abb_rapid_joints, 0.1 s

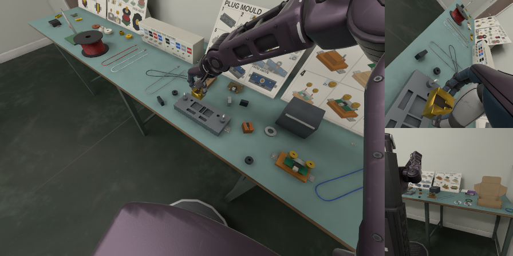R joints 126 -9 -136 87 121 -15 13, 500 171 135, 12 -7 -99, 44 90 -1, 38, tips 12 9 105, 20 58 106, 5 61 105, -9 35 47, -18 35 43. Torso joints 591. Base. Camera 116 27 499, 50 22 -84, 40 -92 0
MoveAbsJ [125.5,-9.4,-136.5,87.2,120.6,-15.1,13.5], vmax, fine, tool0;
g_MoveTo 38.0;
Set_thumb [12.2,8.9,104.5];
Set_index [20.2,57.8,105.6];
Set_middle [5.1,61.1,105.0];
Set_ring [-8.8,35.5,47.3];
Set_little [-18.4,35.3,43.0];
Set_torso [590.7];
Set_base [0.0,0.0,0.0];

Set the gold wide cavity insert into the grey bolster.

MoveAbsJ [121.6,-11.3,-137.8,84.6,115.4,-13.6,17.6], vmax, fine, tool0;
g_MoveTo 23.3;
Set_thumb [12.3,28.9,101.5];
Set_index [19.0,48.0,103.2];
Set_middle [5.2,51.7,101.8];
Set_ring [-9.0,35.7,47.2];
Set_little [-18.1,35.3,43.0];
